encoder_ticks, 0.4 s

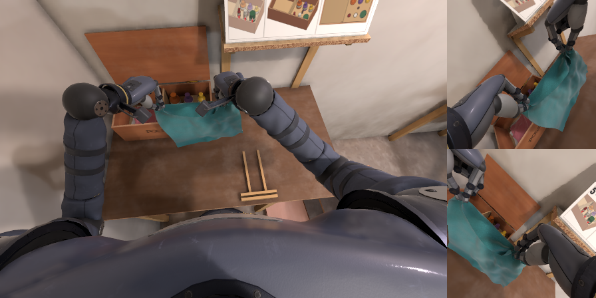R joints 26 18 -43 127 5 -91 37, 478 -38 326, 20 6 -98, 95 25 21, 0, tips 15 38 126, 24 53 126, 6 53 126, -10 43 56, -22 42 51. L joints 11 21 -10 130 30 -84 1, 481 154 326, 18 -10 -98, -87 45 -21, 0, tips 15 -37 125, 25 -46 124, 6 -51 125, -10 -43 56, -22 -42 51. Torso joints 894. Base. Head -6 66. Camera 109 -6 782, 41 -4 -91, -10 -100 0
2343,2247,1556,3494,2104,1012,2464,0,15,38,126,24,53,126,6,53,126,-10,43,56,-22,42,51,2175,2285,1937,3524,2394,1089,2065,0,15,-37,125,25,-46,124,6,-51,125,-10,-43,56,-22,-42,51,894,0,0,2048,1983,2797

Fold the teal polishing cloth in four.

2319,2229,1529,3424,2050,1075,2485,0,16,56,120,22,45,123,5,45,122,-11,43,56,-21,42,51,2153,2291,1943,3462,2397,1162,2029,0,17,-55,120,22,-40,122,6,-45,123,-11,-43,55,-21,-41,51,894,0,0,2048,1983,2797
